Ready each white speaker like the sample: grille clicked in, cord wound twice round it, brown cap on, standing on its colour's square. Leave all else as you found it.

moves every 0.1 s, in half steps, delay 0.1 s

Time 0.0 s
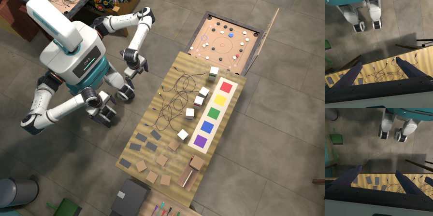C571 R403797341500600500559500581128e335740312 L448801395500600500559500581128e463751467

hold
B500500506
B500500520
B500500533
R502500502 B500500537
L500500502 B500500527
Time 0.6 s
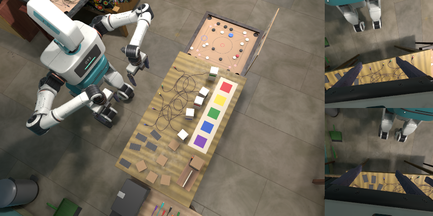C571 R410797346500600500553500585128e342740311 L451801403500600500553500585128e462751473

B502500510
R498500498 B510500500
L500500496 B522500498
B535500499
B546500500
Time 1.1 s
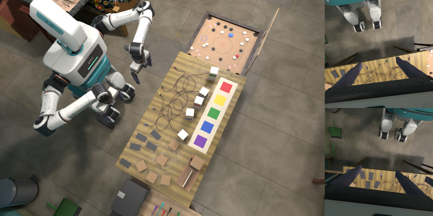C571 R418797345500600500550500586128e352740309 L457801403500600500550500586128e463751477

B554500500
B559500500
B562500500
B562500500
B558500500
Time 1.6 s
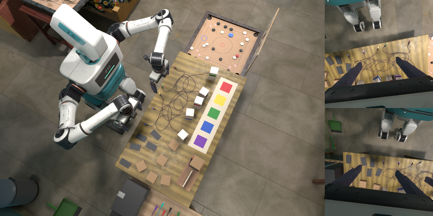C571 R445797329500600500550500586128e377740294 L484801387500600500550500586128e489751461

B552500499
B543500499
B532500500
B520500500
B508500499
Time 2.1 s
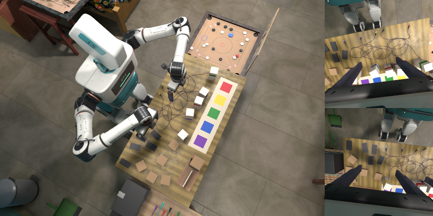C571 R466797316500600500551500586128e400740281 L505802374500600500551500586128e512751448

B501500489
B499500472
R498500498 L500500498 B500500456
B500500451
R498500498 L500500498 B500500456
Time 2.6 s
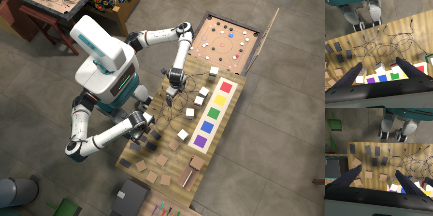C571 R456797309500600500560500580128e388740280 L502802362500600500560500580128e518751433

B500500470
L500500502
R504500502
R504500502
hold
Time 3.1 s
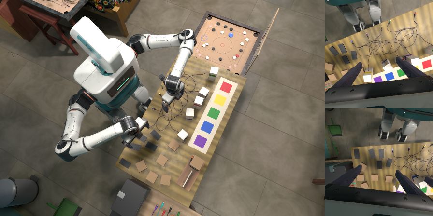C571 R451797306500600500564500577128e381741281 L499802357500600500564500577128e520751427

L500500500
hold
hold
hold
R500500500500512500460 L500500500500488500460
R500500500500530500460 L500500500500470500460
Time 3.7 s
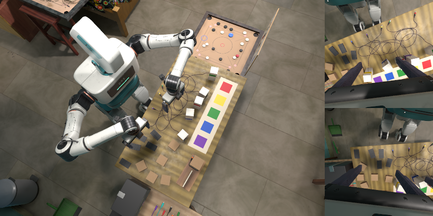C571 R451797306500600500565500576128e381740281 L499802357500600500563500577128e520751427

R500500500500556500460 L500500500500444500460
R500500500500580500500e495482508 L500500500500420500460
R500500500500596500460 L500500500500404500469
R500500500500604500463 L500500500500396500500
R500500500500606500500e493478515 L500500500500394500500e490478507
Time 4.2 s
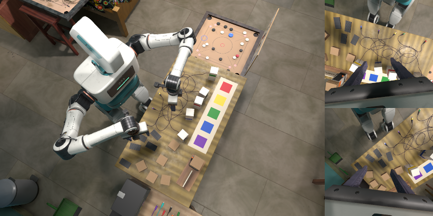C571 R451797306500600500599500517088e380737282 L500802357500600500500500600088e519748428

R500500500500606500500 L500500500500394500500
R500498502500602500500 L498498500498392500500
R500500500500596500500e493476515 L500500500498392500500
R500500500500576498500 L500500500500396500500
R500500500500552500500 L500500500500404500500e490478505
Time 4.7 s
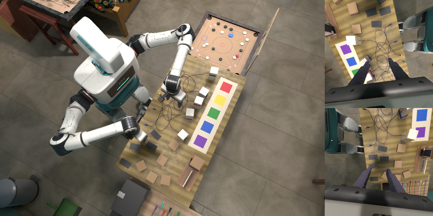C571 R451797306500600500571500430057e379731286 L500802357500600500415500552072e517743429

R498508498500530500500 L500500498500426500500
R494520496500516500500 L500500500500448500500
R486536495500518500500 L502504494500470500500
R479552493500526500500 L505508484500484500500
R475564492500532500500 L508516467500482500500
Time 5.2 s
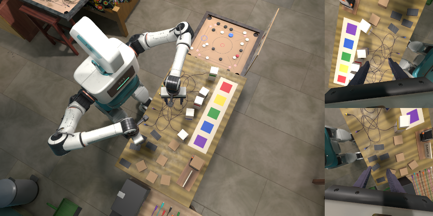C571 R449803305500600500549500413057e377731286 L500802356500600500400500501072e515739429

R475570490500534500500e481514489 L511524453500476500500
R473572488500534500500 L514530443500470500500
R473572490500536500500e483528481 L518532439498466500500
R473572490500536500500e484540475 L517532435498466500500
R473572490500536500500e484548473 L515534435500466500500
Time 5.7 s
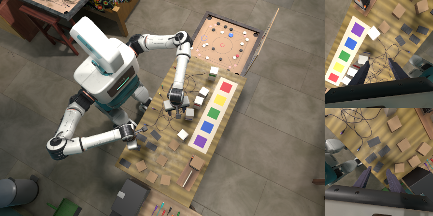C571 R442822303500600500518500402057e372736282 L503809341500600500403500475072e513742417

R473572490500536500500e482556473 L515534435500466498500
R473570492500536500500e482560475 L515534435498464498500
R475566492500534500500e483548481 L515532435498464498500
R479558491500528500500e487538487 L517532437498466498500
R486540495498520500500e489534489 L516530441498470500500
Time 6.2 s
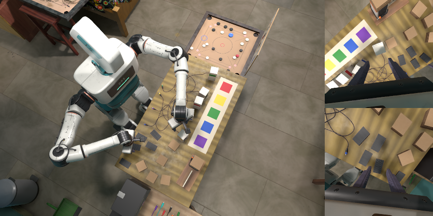C571 R435842300500600501485500401057e368751276 L508819323500600501417500444072e507748400

R492524497498512500500e493526492 L512526449500474500500
R496510498500506500500 L508518465500480498500
L504510478498488498500
R500500500 L503504490
L502502496
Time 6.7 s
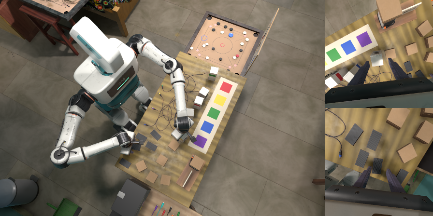C571 R433846299500600500477500403057e366756274 L510824313500600500429500429072e500755387

L502500498500500500500
hold
hold
hold
R502506502 L500502502500500500488
R504514506 L502504502
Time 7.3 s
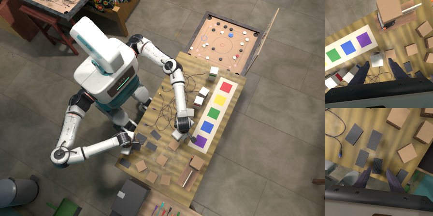C571 R433846299500600500477500403057e366756274 L510824313500600500429500429072e499755387

R507524508 L502506504
R508530505 L504510506
R506528504500500498500 L504512506
R504524504 L504512506
R502518502 L502512506
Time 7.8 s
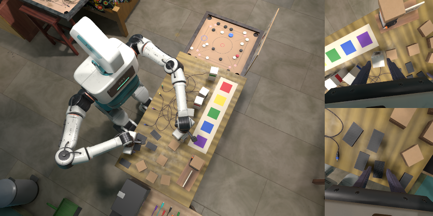C571 R435853301500600500477500403057e370758273 L511826314500600500430500429060e501756388

R502514500 L502514504
R500510500 L502518504
R500506500 L502524502
L502538500
L500554500
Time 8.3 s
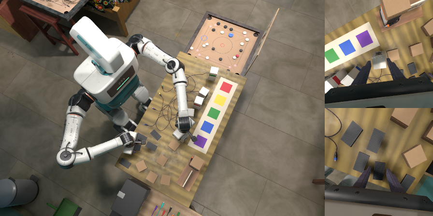C571 R435855301500600500477500403057e371760273 L512832315500600500429500429060e502758389

L500568500
L500572498
L500560498
L500540500
L500520500
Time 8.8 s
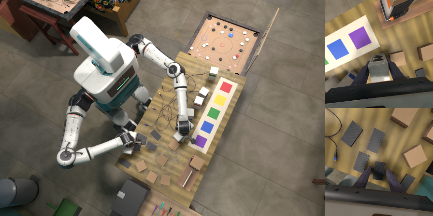C571 R435855301500600500477500403057e371760273 L512849315500600500430500429060e503766388

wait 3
R500504500
R500502500
R500498500
R500496500
R500494500
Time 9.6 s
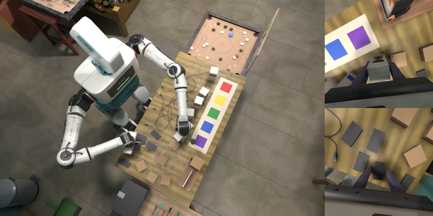C571 R435855301500600500477500403057e371760273 L512850315500600500430500429060e504767388

R500494500
R500496500
hold
R500500500500500500460 L500500500500500500460
R500500500500500500460 L500500500500500500460
R500500500500500500460 L500500500500500500460
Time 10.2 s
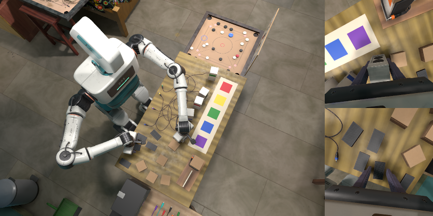C571 R435854301500600500477500403057e371759273 L512850315500600500430500429060e504767388

R500500500500500500460
R500500500500500500490 L500500500500500500460
R500500500500500500490 L500500500500500500490
R500500500500500500490 L500500500500500500490
L500500500500500500490
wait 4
R500486500 L500488500
R502470502500498500500 L500470500
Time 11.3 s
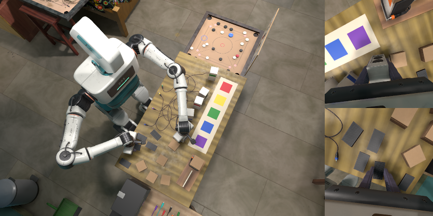C571 R435854301500600500477500403037e371759273 L512850315500600500430500429049e504767388

R509444507502494496500e488474507 L500442500
R515422517502490494500 L500418500
R524408526503482490500 L498404500
R533404534505476486500 L494404502498502500500
R537402537507474483500 L486418507494510498500e502446524
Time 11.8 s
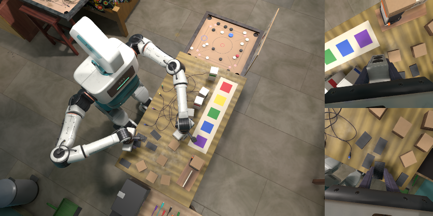C571 R439837304505600502485502401037e367753275 L512833315500600500430500429049e503759389

R537402541507474481500 L475436512488518499500
R539402543507474481500e499470512 L465454515484524501500
R541406541507474483500e505470512 L459466519482528501500
R541408541507474483500e511474511 L462468523480530499500
R541410543507476483500 L468462526480530499500
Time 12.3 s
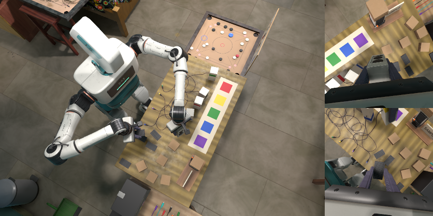C571 R449810315521597511511508401037e366745278 L504817318500599488418493443049e507747401

R541412545507476481500 L476454532480530501500
R541414545507474481500 L485452537482530501500
R541412545507474481500 L491446539482530499500
R541412545507476483500e527474514 L493444539480532499500
R539412545505476484500 L493444541480532499500
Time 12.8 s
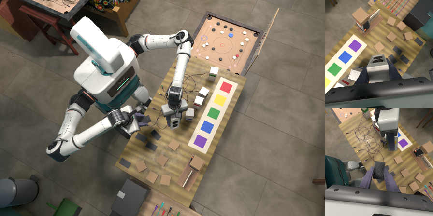C571 R460785328532592523536510407037e372740281 L498805327495595469405485471049e515743422

R539412545505474482500 L491446541480530501500
R539412545507474481500 L491444539482530501500
R541412545507476481500 L491444539482532499500
R542416547507476481500 L491444541480532499500
R544420551507476483500 L491444543480530499500
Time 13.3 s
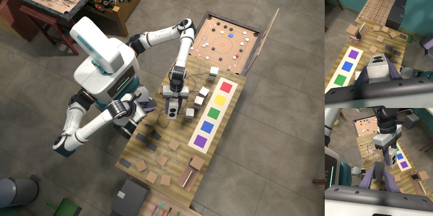C571 R471761340540584536559507419037e383733285 L496789338484588455401484504049e519746441

R550432558505478484500e552478532 L491444543480530499500
R553448564505480484500e553480534 L489444543480530499500
R551468562505484488500 L489444543480530499500
R544488553503488492500 L489442543482532499500e497510536
R528502532502494494500 L491442541482532499500e496510532
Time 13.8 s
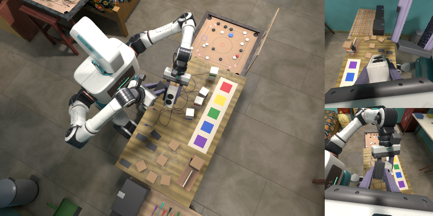C571 R486744358542576549575501434037e400729295 L493772351468577444408490538049e520752458

R513506515 L491444541480530499500e496510528
R502504506 L489448539482528499500
L491452537484526499500
L494466527488518501500
L497482514494510500500
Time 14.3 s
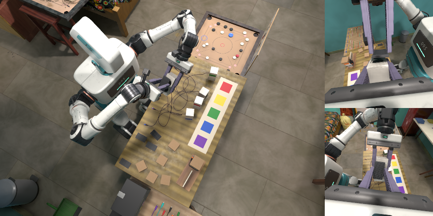C571 R488745361543575550576500435037e401729296 L490759361455568442420498560049e519754463

L498492506498506500500
L498496502
hold
hold
hold
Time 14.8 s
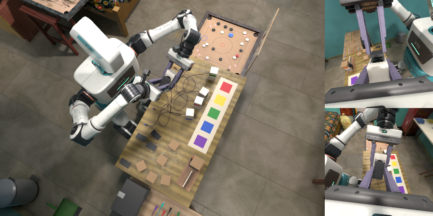C571 R488745361543575550576500435037e401729296 L490757363451566443424500565049e519755463

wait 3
R507502508508500495500
R511504513511500491500
R509506511510500493500
R505506508
R500506502
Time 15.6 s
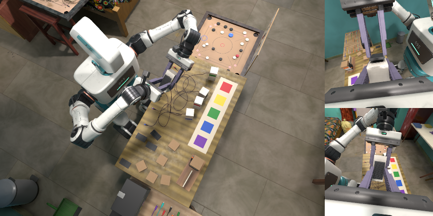C571 R490746363546570554576500435037e401731293 L490757363451566443424500565049e519755463

R498508496498500500500
R498506496492500505500
R500506500489500511500
R502504504491500509500
R504504504
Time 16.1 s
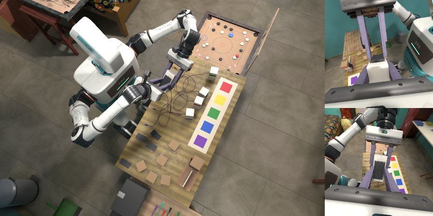C571 R490747364542575551576501435037e403729296 L490757363452566443424500565049e519755463

R502502502
R502504502
hold
hold
hold
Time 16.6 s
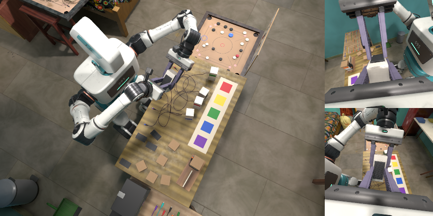C571 R491747364542575550576500435037e403729297 L490757363451566443424500565049e519755464

R502506504
R504508506
R507510508
R507510508
hold
hold
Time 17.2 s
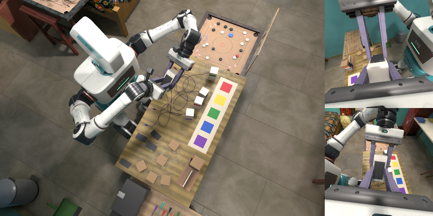C571 R491748364542575550576500435037e404729297 L491757364452567443424500565049e519755464

R507512508
R509516511
R509518513
R509520513
hold
hold
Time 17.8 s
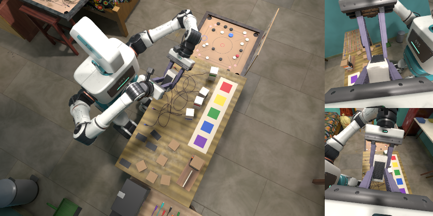C571 R492749365542575551576501435037e404730297 L491758364452567443424500565049e519755464

hold
R504510506
R500502502
R494494496
R491488493
R493490492
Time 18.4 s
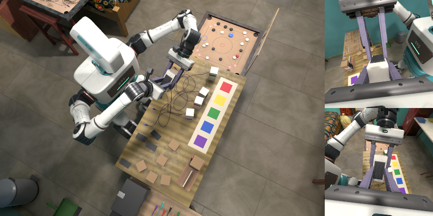C571 R491747364542575550576500435037e404729297 L490757363451566443424500565049e519755464

hold
hold
R502500500
R502502502500500500540
R502502502500500500540
R502502500500500500540
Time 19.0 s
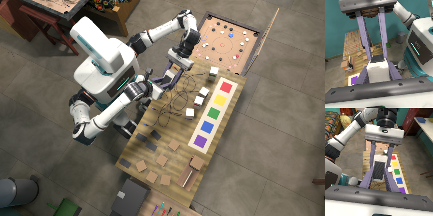C571 R491747364542576550576500435037e404729297 L490756363451566443424500565049e519755463

R500500500500500500533
hold
hold
hold
hold
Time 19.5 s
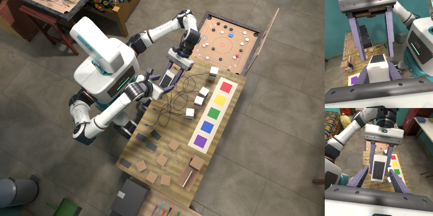C571 R491747364542576550576500435077e404729297 L490757363451566443424500565049e519755464

R498500498500500498500
R491494491502500496500
R482488479502498494500
R467478460503496490500
R452468443505496486500e435520455 L500498500
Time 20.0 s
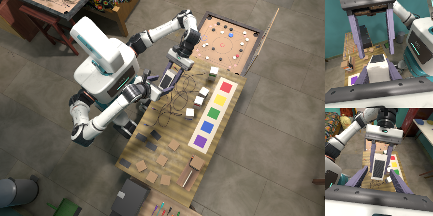C571 R489746362544574551577499436083e401730294 L490757363451566443424500565049e519755463

R441458432507496479500e422526452 L498488498498500504500
R437450434508494477500e420534454 L496472498495498508500
R440444444510492475500e427536461 L494450496491496517500
R441436456510492471500 L492428495490496525500
R441428466510492467500 L487414493486494531500
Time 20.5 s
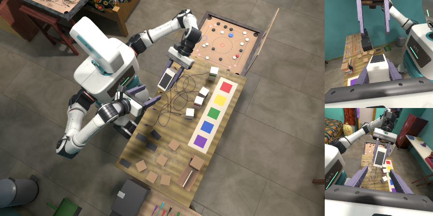C571 R474734345555560558578488439083e381738282 L489751363448560440423497564049e519755464

R442420470512490467500 L485406493484494533500
R442418474514490467500 L490402495484494533500
R442418474513492465500 L489402493484494533500
R444418474512492467500 L487402493484494533500e498494500
R448414478512492469500 L490402495484494533500e496492502
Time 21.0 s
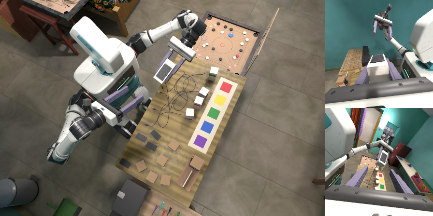C571 R457712337565533568576469443083e367747277 L486725361437534430423482561049e519754462

R463408485510492473500 L492402495484494533500
R477398490508494475500e515476509 L494404494484494531500
R490390497507494479500e529458516 L496410496488492525500
R496388500507496483500e540450521 L496414498491490519500
R500392504505496486500e542442529 L498422498495490510500
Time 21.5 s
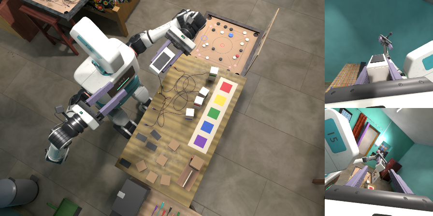C571 R448686332566510574570455444083e368744278 L484699359436505424426468560049e519751461

R500402502505498486500 L502430498496490504500
R500424500505498490500 L504432498498488500500
R500450500503498492500 L502432498500488500500
R500476500493500486500 L500430498500488500500
R500492500482502475500 L502430498498486500500
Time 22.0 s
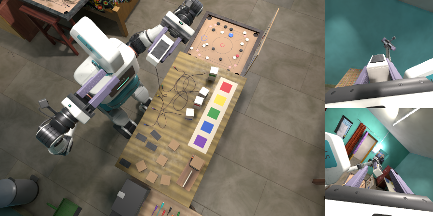C571 R448662333564501577566449445083e378731286 L484677359445500417422466552049e514737456

R500498500465500456500 L502432498498486500500
R500500498447500438500 L502432498498488500500
R502502498436500426500 L504432498500488500500
R500502500432500421500 L504432498500488502500
R500500500432500419500 L502436500498490500500
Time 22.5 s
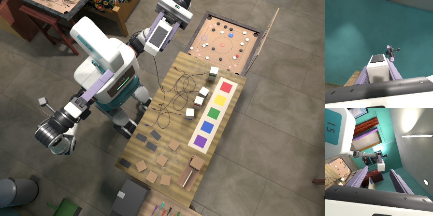C571 R448661333565500576533409473083e380732286 L485660358454500411417466543049e507727451

R498500500436500424500e510504499 L502444500498490500500
R500500502449500440500 L500458500500492500500
R500500502463500459500 L500474500500494500500
R500500500480500479500 L500488500
hold
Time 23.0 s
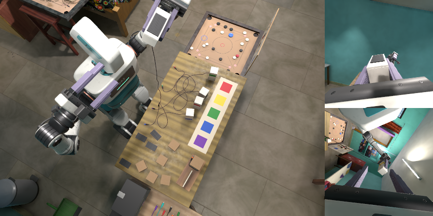C571 R448662333565500576472407523083e384734286 L485647358461501408413466537049e497717445

R500500500500500498500
hold
hold
hold
hold
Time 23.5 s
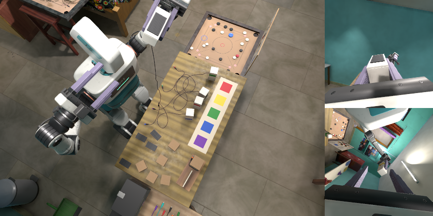C571 R448661333564499576469409526083e384734285 L485647358461500408413466536049e497716445

hold
hold
hold
hold
hold
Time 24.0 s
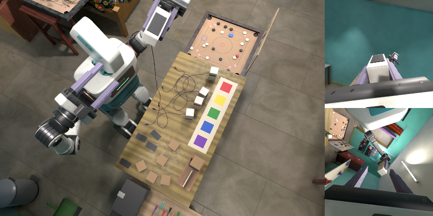C571 R448662333564500576469408526083e384734285 L485647358461500408413466536049e497717445

hold
hold
hold
hold
R500500500491500491500 L500494496498498500500
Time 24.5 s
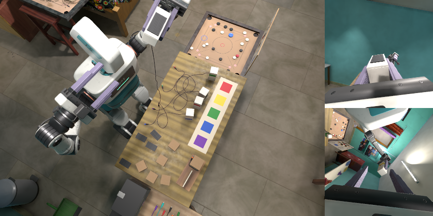C571 R448662333564500576469408526083e384734285 L485647358461500408413466536049e497717445

R500500500480500477500 L499488492498496500500
R500500500467500462500 L495480488496490500500
R500500500458500451500 L493474484494486502500
R500500500463500457500 L491468481492484503500e478484508
R498500502474500470500 L494464478492482501500e474480504
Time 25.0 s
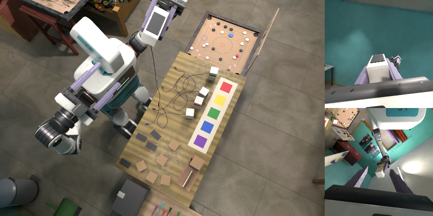C571 R448662333564500577444432547083e387734286 L484642355469497405411466530049e494714445

R498500500487500485500 L492464478492482501500
R498498500496500494500 L494464478492482503500
L494464478492482503500
R500500500 L495462480492482501500
L493464480492482501500
